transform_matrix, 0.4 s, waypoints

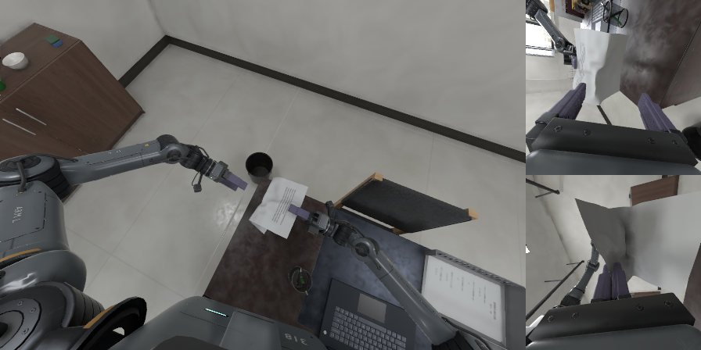R 355 -59 1006, 18 98 11, 2 11 -99, 6. L 393 161 992, -15 -85 -50, 9 49 -87, 94. Base. Head 15 69. Camera 214 14 1657, 35 9 -93, 26 -97 0
right matrix: 0.984 0.021 0.177 0.355 -0.178 0.108 0.978 -0.059 0.001 -0.994 0.110 1.006; gripper: 0.006
left matrix: -0.984 0.091 -0.155 0.393 0.179 0.491 -0.853 0.161 -0.002 -0.867 -0.499 0.992; gripper: 0.094
base: 0.000 0.000 0.000
head: 0.260 1.200

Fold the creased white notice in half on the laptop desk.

right matrix: 0.984 0.000 0.178 0.356 -0.178 -0.024 0.984 -0.055 0.004 -1.000 -0.024 1.002; gripper: 0.000
left matrix: -0.953 0.248 -0.174 0.393 0.276 0.474 -0.836 0.164 -0.125 -0.845 -0.520 0.984
head: 0.262 1.200
